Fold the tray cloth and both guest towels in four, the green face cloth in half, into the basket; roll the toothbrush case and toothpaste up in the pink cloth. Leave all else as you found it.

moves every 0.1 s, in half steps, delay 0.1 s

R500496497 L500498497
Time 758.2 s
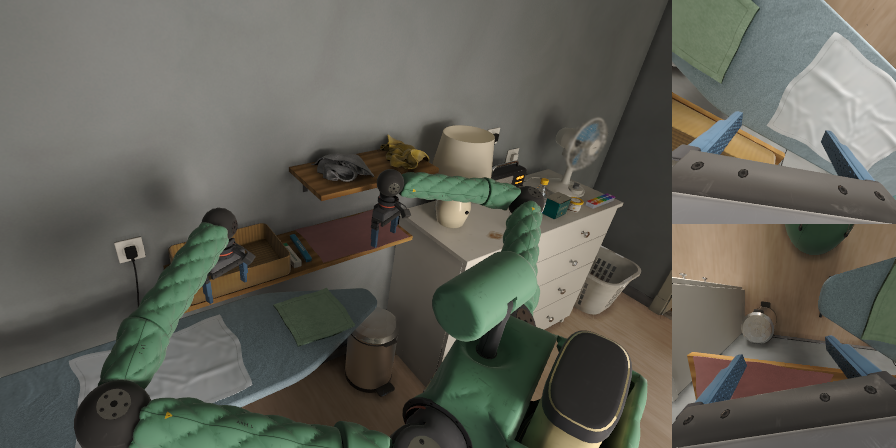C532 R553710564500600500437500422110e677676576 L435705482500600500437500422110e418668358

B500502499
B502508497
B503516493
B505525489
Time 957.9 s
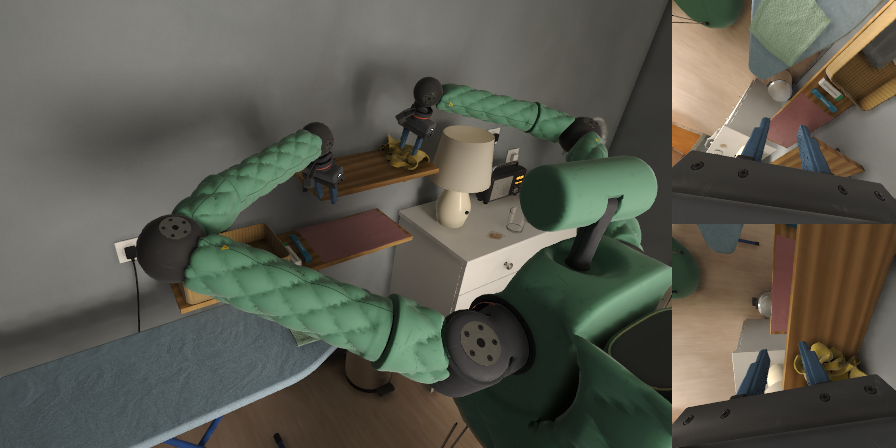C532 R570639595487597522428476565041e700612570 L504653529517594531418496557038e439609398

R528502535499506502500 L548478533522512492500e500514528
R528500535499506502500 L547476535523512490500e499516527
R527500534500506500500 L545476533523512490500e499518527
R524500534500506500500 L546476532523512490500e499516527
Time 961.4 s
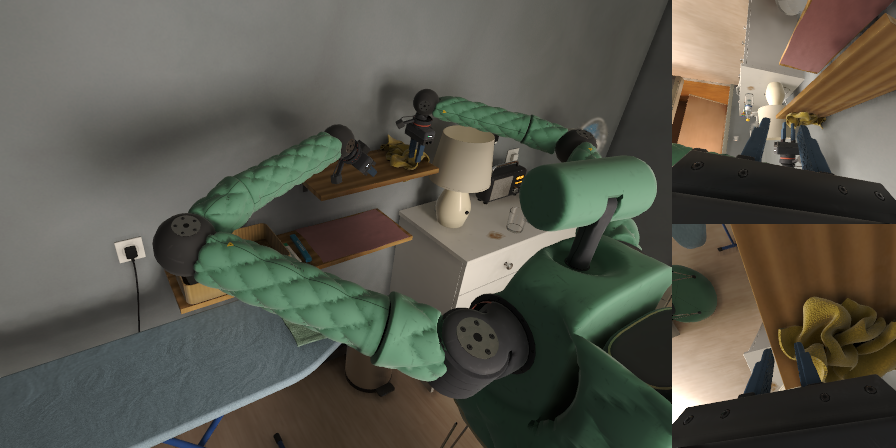C532 R582660622496600506453493588029e701623572 L534639551546563562433479571038e440617411

R500524500500500500500
R498522499
R498518499
R500516497
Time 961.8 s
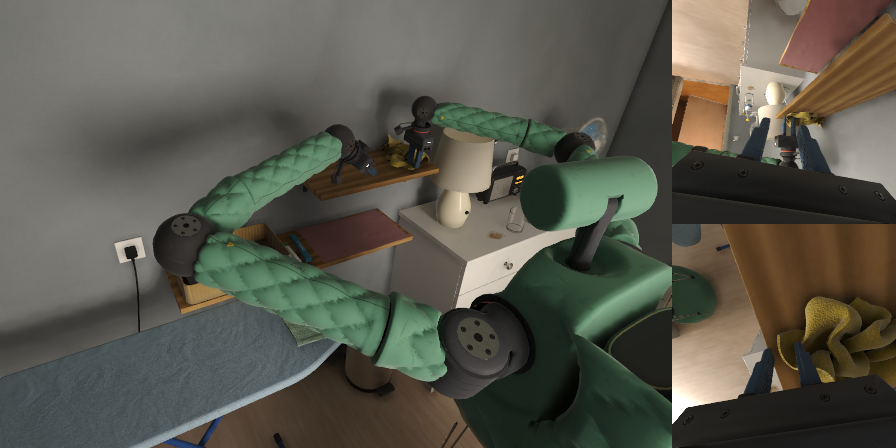C532 R582666623497600506453493588029e701626573 L534639551546563562433479571038e440617411

R501512498
R501506498
hold
hold
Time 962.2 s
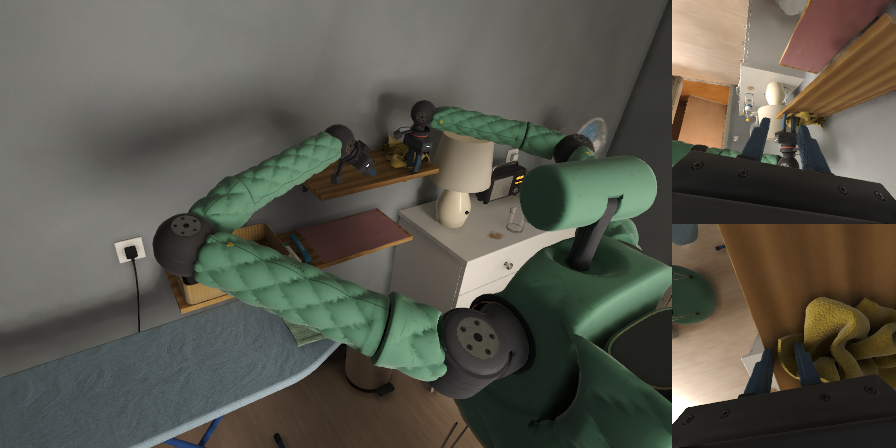C532 R581670623497600506453493588029e701627573 L534639551546563562433479571038e440617411

hold
R500498497
R500500497
R500500497
R500500497
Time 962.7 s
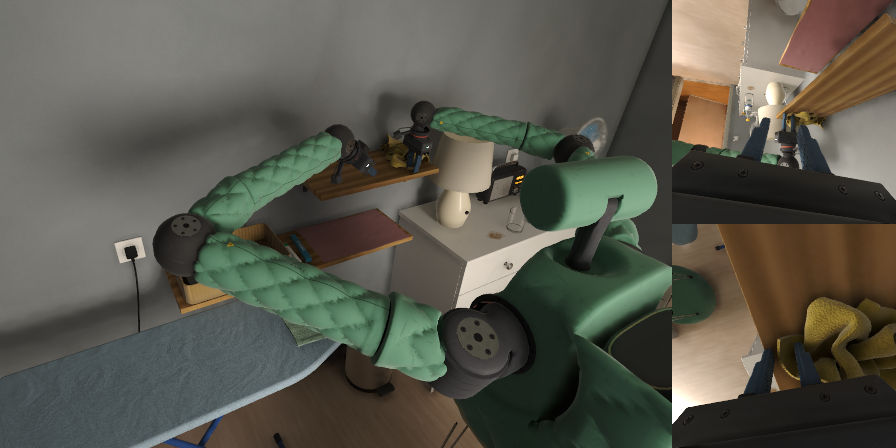C532 R581670623497600506453493588029e701627573 L534639551546563562433479571038e440617411

R500500497
hold
R500500497
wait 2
R500500497
R500500497500498500495
hold
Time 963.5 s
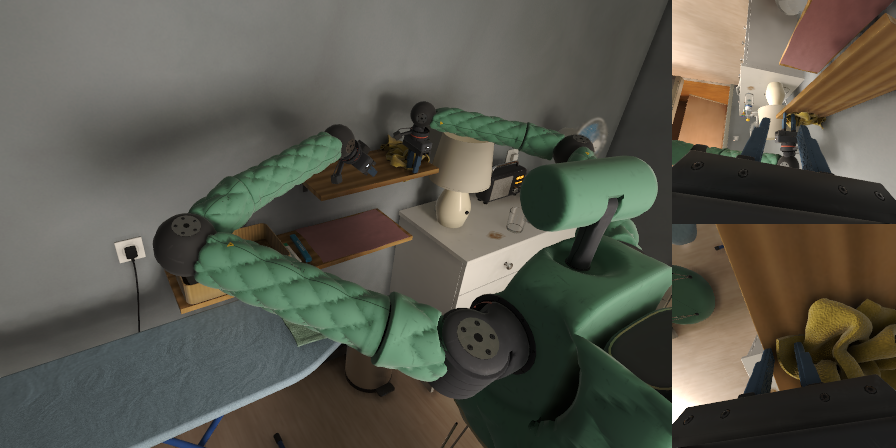C532 R581670623496600506453493588029e701627573 L534639551546563562433479571038e440617411

hold
R502502497
hold
R501500496
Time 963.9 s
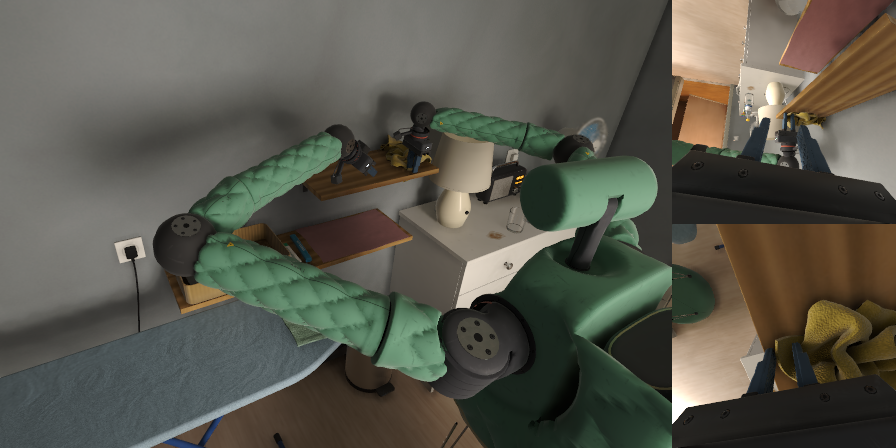C532 R581670623496600507452492588024e702628573 L534639551546563562433479571038e440617411

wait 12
R500502497
hold
hold
R502500497
R502500497498500499493
hold
R500502497
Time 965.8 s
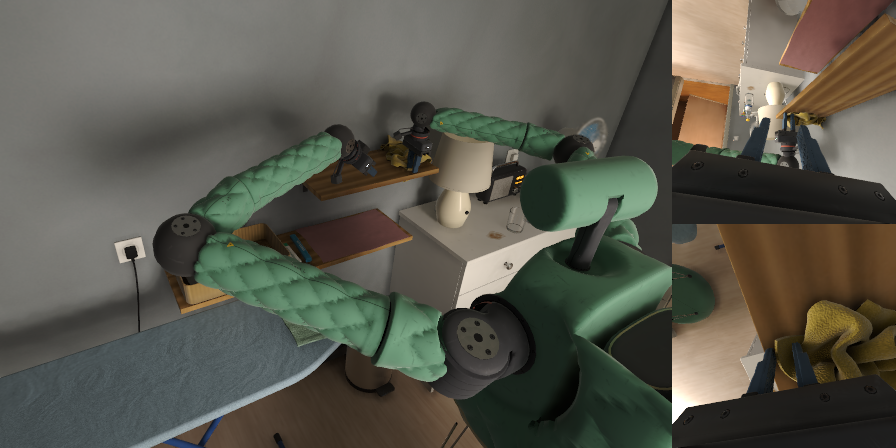C532 R581670623496600506452493588021e701628573 L533639551546563562433479571038e440617411

hold
hold
R501500496
R501500496498500499496
hold
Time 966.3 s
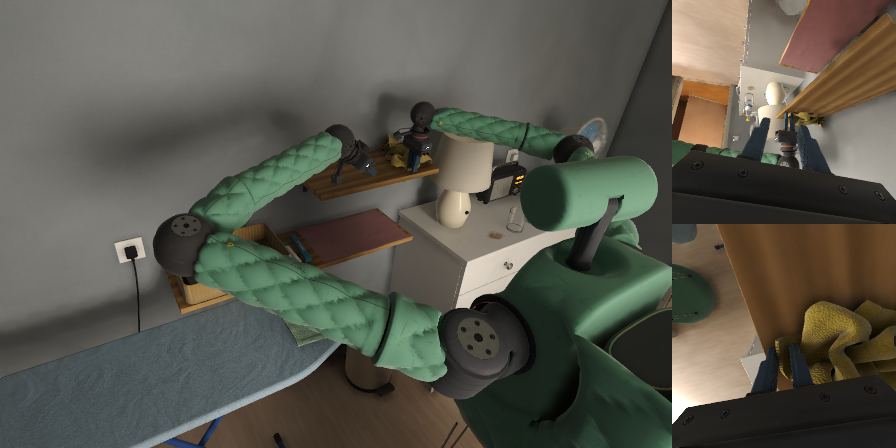C532 R581670623496600506452493588017e701628573 L534639551546563562433479571038e440617411

R502502497
hold
R502500497499500502493
R501500498499500502493
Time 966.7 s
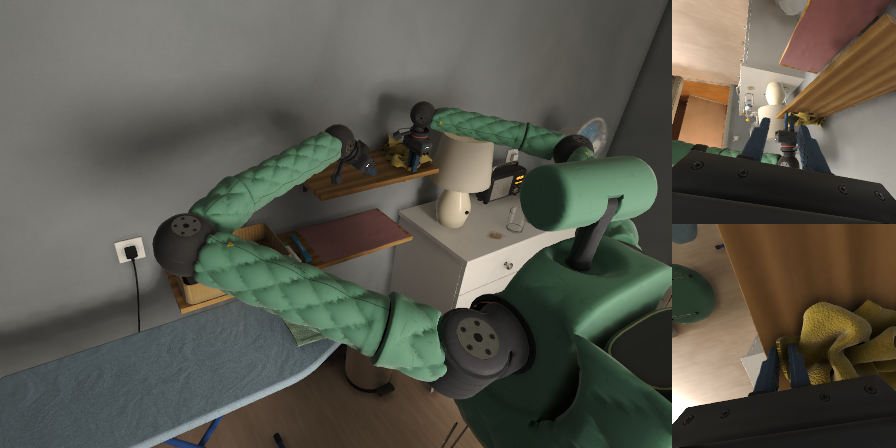C532 R581670623497600506452493588014e701628573 L534639551546563562433479571038e440617411

R501500498
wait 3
R500502497
hold
hold
R501500498
hold
